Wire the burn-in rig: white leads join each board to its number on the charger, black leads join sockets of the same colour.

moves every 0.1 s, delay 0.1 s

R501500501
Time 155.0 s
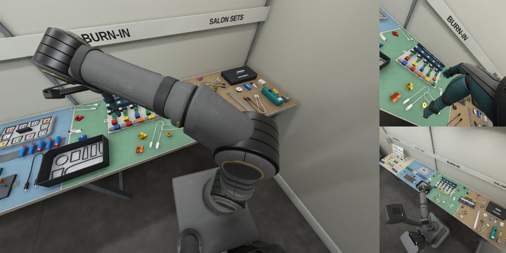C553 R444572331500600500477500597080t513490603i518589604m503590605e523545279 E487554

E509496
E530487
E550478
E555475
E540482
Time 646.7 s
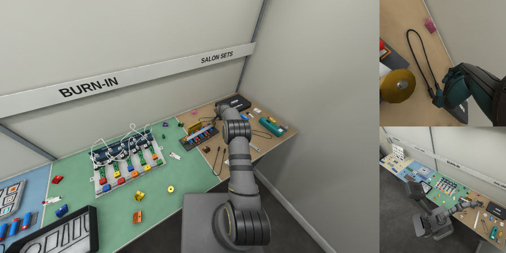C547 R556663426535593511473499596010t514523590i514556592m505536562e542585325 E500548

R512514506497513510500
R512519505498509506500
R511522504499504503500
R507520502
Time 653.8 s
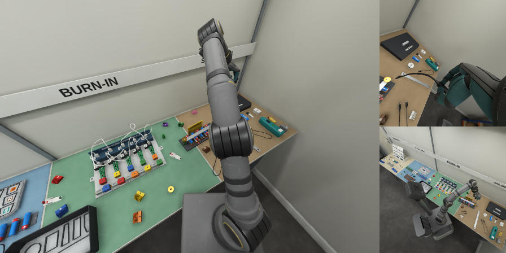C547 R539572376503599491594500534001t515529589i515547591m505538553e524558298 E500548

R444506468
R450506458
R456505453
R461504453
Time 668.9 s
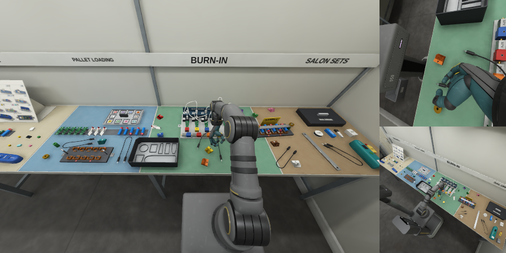C547 R544649354552542425435576497010t514524590i514555592m505537562e542577321 E500548

R499501503498490520500
R500502502499490520500
R500503501500490520500
R501503500500490520500
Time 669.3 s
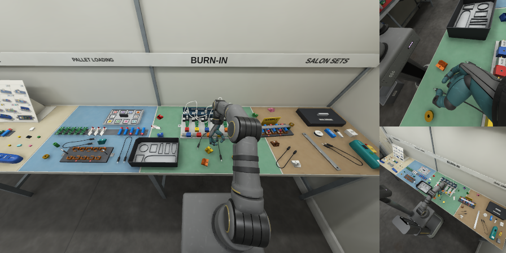C547 R543649355549553431419557486010t514524590i514555592m505537562e546580322 E500548

R501504500501490520500
R501504499502490521500
R501504499502491521500
R502503499503491521500
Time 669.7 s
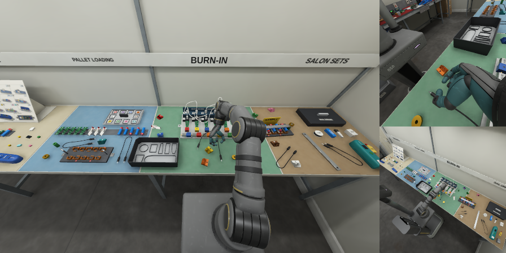C547 R543651355543565438410536476010t514524590i514555592m505537562e550581322 E500548

R502503499504491520500
R502503499504491520500
R502506499504492518500
R501511499504494516500
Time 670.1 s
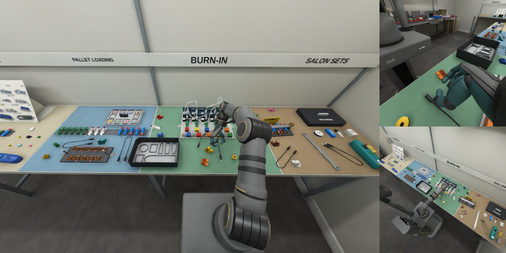C547 R543653355531577445407513466010t514524590i514555592m505537562e554582322 E500548

R501515499503496511500
R501517500502498506500
R501514500
R501509500
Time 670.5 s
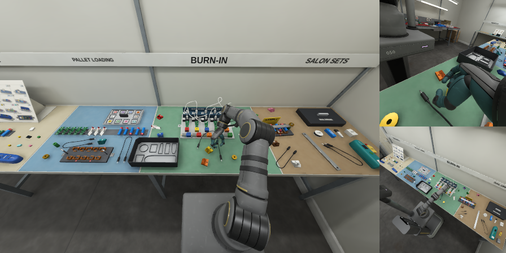C547 R543658355522584450408500461010t514524590i514555592m505537562e558584322 E500548

hold
hold
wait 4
R500499499
hold
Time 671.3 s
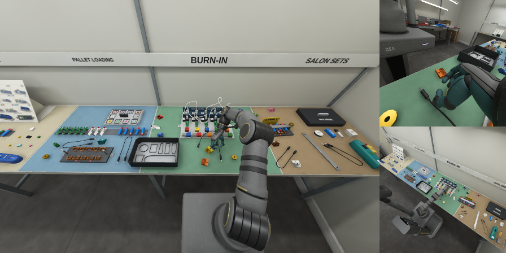C547 R543660355522584450408500461010t514524590i514555592m505537562e558586322 E500548

hold
hold
R502504498500507501500
R505509495500514501500
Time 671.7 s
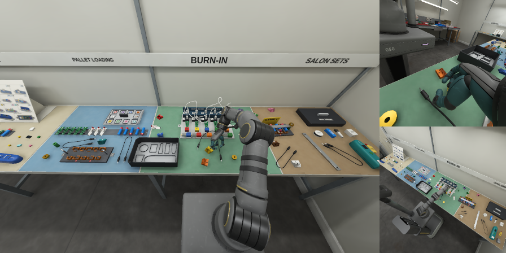C547 R543660355522584450408500461010t514524590i514555592m505537562e558585322 E500548

R508512493500520501500
R509513492500522500500
R508514492500521500500
R508516491500519500500
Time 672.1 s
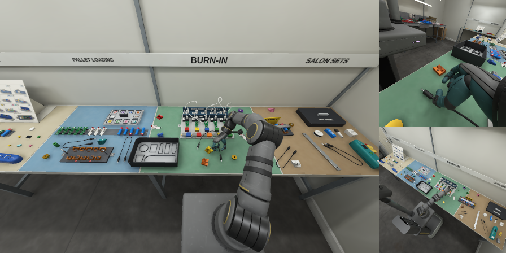C547 R545664352509584446401500484010t514524590i514555592m505537562e562584320 E500548

R507520490500513500500
R506523490
R503521492
R502516494
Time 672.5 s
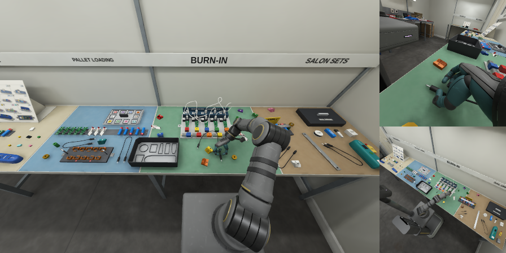C547 R547671349501584445400500498010t514524590i514555592m505537562e567584318 E500548

hold
R500503499
hold
hold
hold
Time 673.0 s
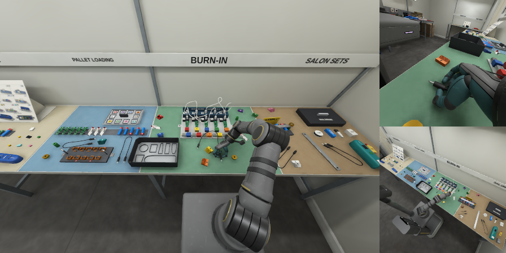C547 R547675348501584445400500498010t514523590i514555592m505537562e568585318 E500548

R501500500t500503500i500497500
Rt500505500i500495500
hold
Ri501495500
Ri501495500
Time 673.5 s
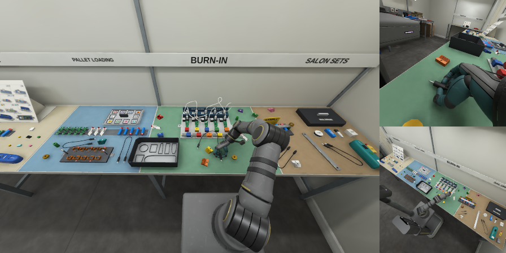C547 R547675348501584446400500498004t515527591i515551592m505537562e568585318 E500548

Rt500497500i500499500
Rt501503497i501495497m500500499
Rt501510494i502491493m500500497
hold
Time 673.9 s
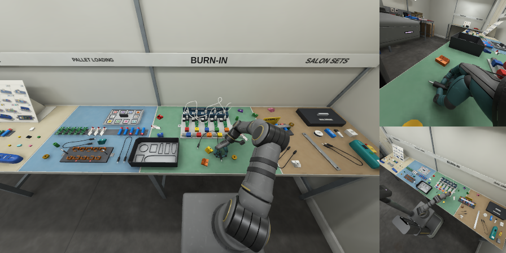C547 R547675348501584446400500498003t515526590i515548592m505537562e568585318 E500548

R501497500t500504498i500497498m500500497
R501489500m500500497
R500478500501500500500t501504499
R500465499507498502500t501506498i501494498m500500497
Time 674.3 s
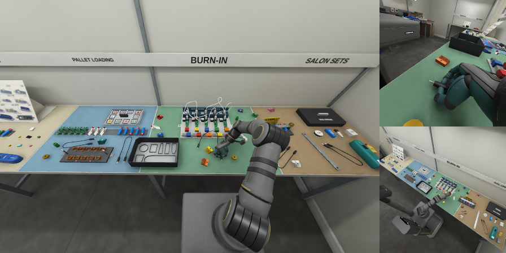C547 R548674348501584446400500498002t515528589i516548590m506537558e568585318 E500548

R500455499514496503500
R501451501519495504500
R500451505520494504500m500500498
R500455515520494504500t501508497i501492496m500500498
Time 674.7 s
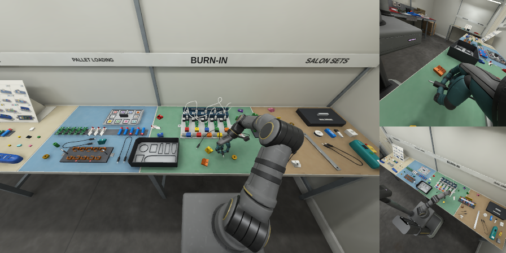C547 R548660348500591458400498494001t515528589i516547591m506537555e567572310 E500548

R500461525521494504500t501506498i501494497
R500471535521494504500m500501499
R500479541521494504500m500501499
R500487544521494504500
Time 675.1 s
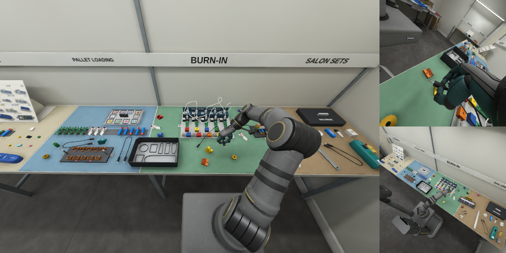C547 R547646357498598483401496486001t515528590i515547591m506537553e565565303 E500548

R499491546522494504500t501508497i502493496
R499493547522494504500t501509496i502491495
R499494547522494504500t501511495i501490494
R500496547521495504500t502512494i501488493
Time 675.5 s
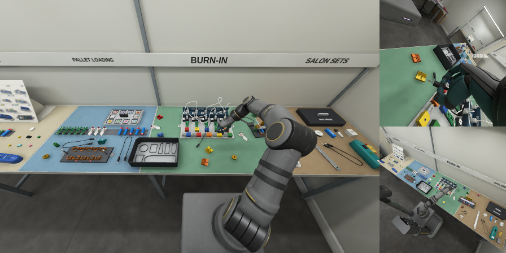C547 R547642374493599509403496477002t515528590i517547591m506538553e567568306 E500548

R500500547521495504500t502514493i499487492
R500506547521495504500
R500514545519495503500
R499527540513497502500
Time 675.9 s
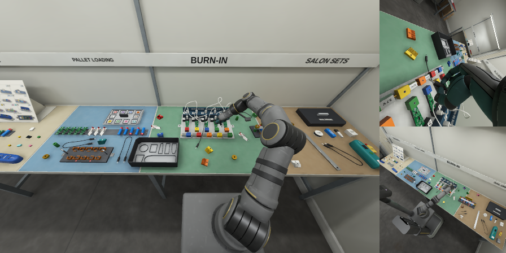C547 R547641391487594533405498469001t514529590i516547591m506538553e569576312 E500548

R499537533
R499538522
R500533512501500500500
R500523505t503513493i502489493
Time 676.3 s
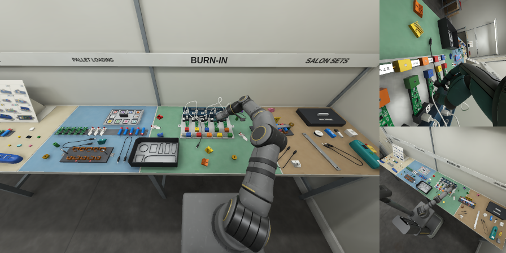C547 R546652404484589542406499467001t514529590i516547591m506538553e568590320 E500548

R500516501t502508496i501493496
R500509500t502506497i501495497
hold
R501501500t501506498
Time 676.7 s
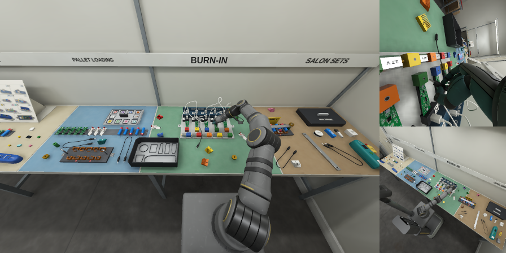C547 R546659405484589543406500466001t515528590i515547591m506538553e568595322 E500548

Ri501494497
hold
hold
R500499498506500503500
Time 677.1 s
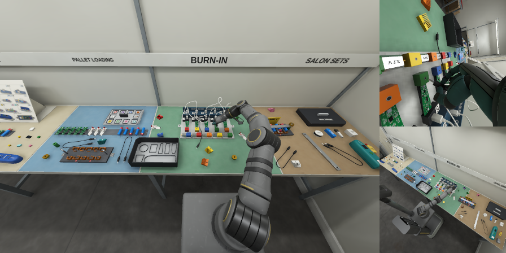C547 R546659405484589543406500466002t515528590i516547591m506538553e568595322 E500548

R501498497512500505500
R502497495517500507500
R502498494518500508500
R502498494518500508500
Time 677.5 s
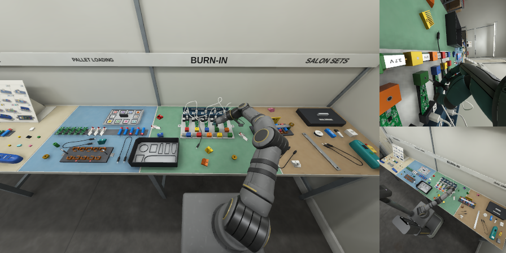C547 R546659405480582553406499466002t515528590i516547592m506538553e573592318 E500548

R502499495518500508500
R502499495518500508500e528509480
R502501494518500508500t501507497i500493496e533521477
R502501494518500508500t501506497e538536472
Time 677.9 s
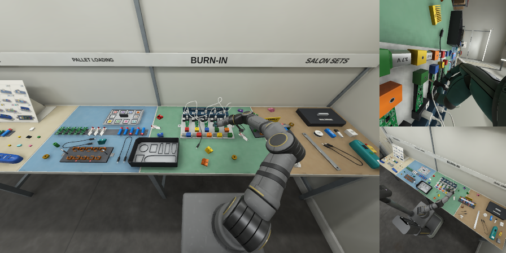C547 R547658404473566570406497466002t515528590i516547592m506538553e582591311 E500548

R502500495517500507500t501507497e536546470
R502499497513500505500e525539477
R502500499t502509496i502492495
R500501500502500501500t501507497i501493496
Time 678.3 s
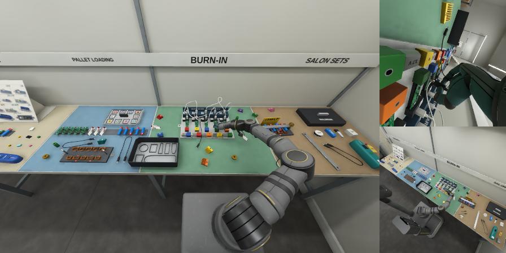C547 R547657402468548582406496465002t516528590i515547591m506538553e594605302 E500548

Rt501506498i501494497e502507497
hold
hold
R500500500
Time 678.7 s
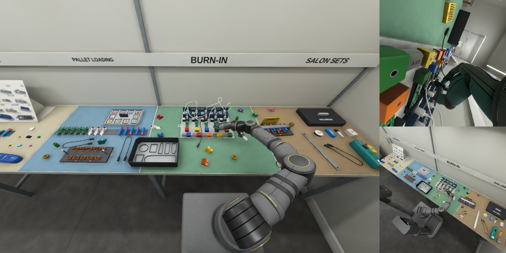C547 R547658402468547582406496465002t516528590i515547591m506538553e595608301 E500548

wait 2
R500500500501500499500
R500500499502500498500
R500502499502500498500e502504498
R500504499e502507498
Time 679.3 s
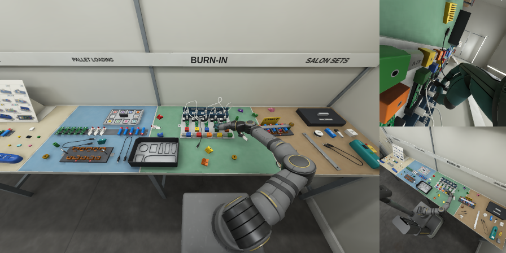C547 R547658402468546583406497465002t516528590i515547591m506538553e595608301 E500548

R500505499e502510498
R500504499e502508497
R500504499e503508497
R500504498
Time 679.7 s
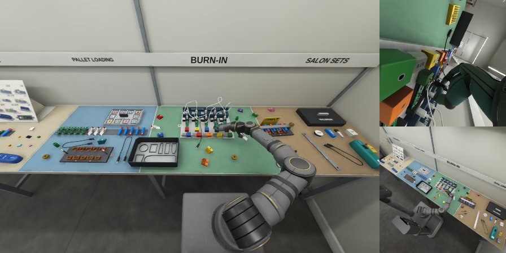C547 R547659402469546583406499465002t516528590i515547591m506538553e596610300 E500548

R501505498
R501505498
R500505499t501508496i501492496
R500505500t501509496i502491495
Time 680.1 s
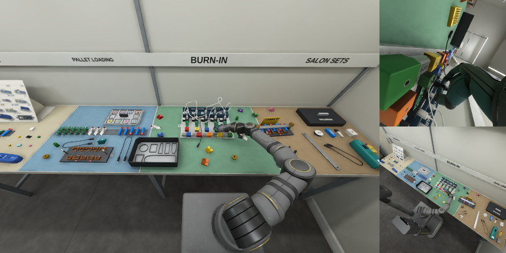C547 R547661401469546583406499465002t515528590i515547591m506538553e596612299 E500548

Rt502511495i502490494
Rt502512494i502488493
Rt503513493i502487491e501511497
Rt503514492i501486490
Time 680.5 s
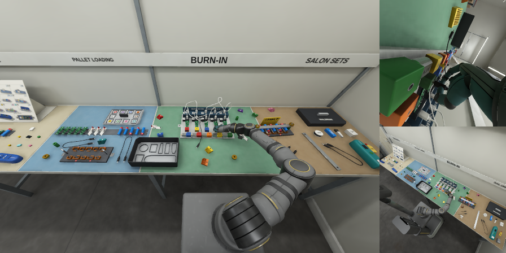C547 R547661401468545583406499465001t515529590i518547592m506538553e596613299 E500548

Rt503514493
Ri503487491
hold
Rt504517491i504484489
R500502500t505525483i506477481
R501504500t506526480i507476478e500507499
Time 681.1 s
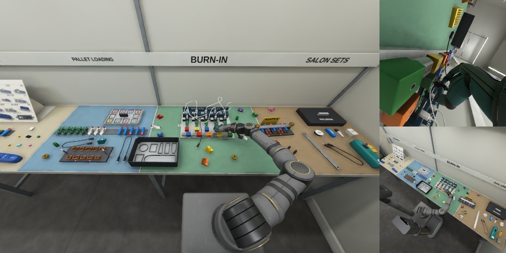C547 R547661401469546583406499465001t514529590i515547591m506538553e597615298 E500548

R501505500t506527479i507475477e500510498
R501506500e500510498
R501507500t506527479e500509498
R501507501e499508500
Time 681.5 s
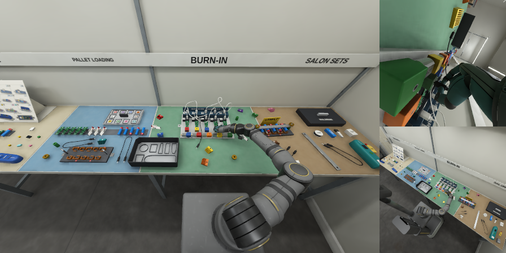C547 R548663401469545583406499465001t514530590i515548592m506538553e597618298 E500548

Re499506500
hold
hold
hold
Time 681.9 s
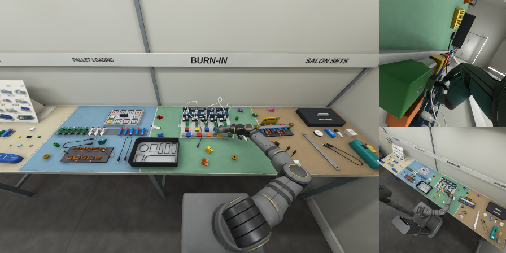C547 R548663401468545583406499465000t514530590i515548592m506538553e597620298 E500548

R500503500t503515491i503484490
R500502500t501500500i500499500
R500500501t500499500i500501500
R500499501t500498500i499502500
R500498501i500502500
R500496500t501498500i500502500
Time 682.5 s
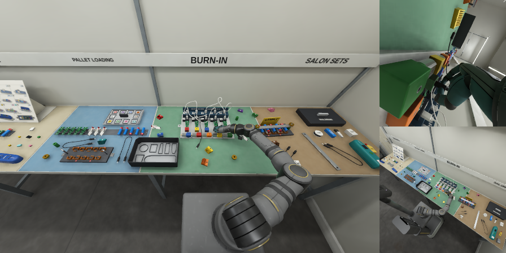C547 R548663401469546583406499465003t514528590i515550592m506538553e597619298 E500548

R502490495t500494500i499506499m500499504
R504482489t500495500i499505499m500498506
R506473485498501500500t500498500i499503499m500498506
R506467484495502500500m500500505
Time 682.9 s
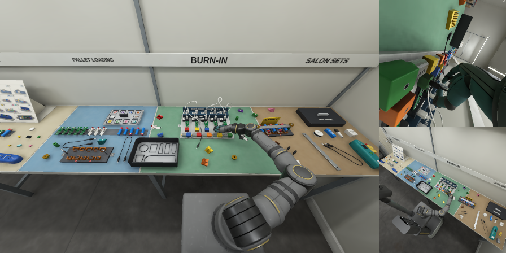C547 R548659398469546583406499465010t514523590i514555592m506536557e598617296 E500548

R504468487489504500500i500499500m500501504
R503473490484506501500
R502476493480507502500
R501477494479507502500
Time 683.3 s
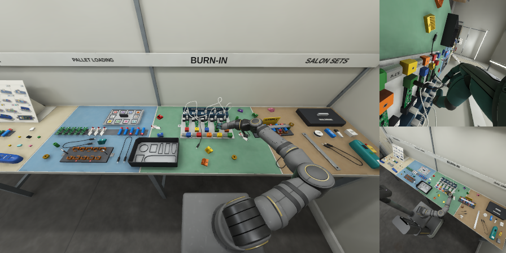C547 R550649394473557578404494471009t514524590i515555591m506537562e600606291 E500548

R500477495479508502500
R499478494479508501500
R496479493479508502500
R492482492479507502500
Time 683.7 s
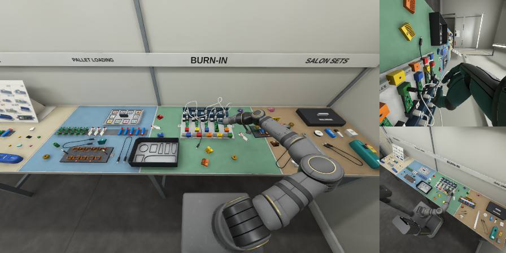C547 R550641391479575563402486484009t514524590i515555591m506537562e597593292 E500548

R488486492480507502500
R484490492480507501500
R482494492480508501500
R480497492479508501500
